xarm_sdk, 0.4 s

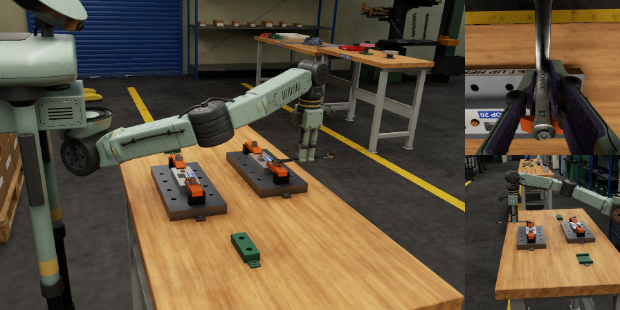R 841 -74 94, 1 0 -100, -2 -100 0, 16. Base. Camera 231 -1141 540, 31 88 -35, 95 -32 3
arm.set_servo_cartesian([840.7, -74.1, 93.6, -179.8, -0.3, -1.0])
arm.set_gripper_position(115)
base.move(0.0, 0.0, 0.0)

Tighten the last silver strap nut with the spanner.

arm.set_servo_cartesian([837.9, -94.7, 93.6, -179.9, 0.2, -14.3])
arm.set_gripper_position(0)
base.move(0.0, -0.1, 0.0)
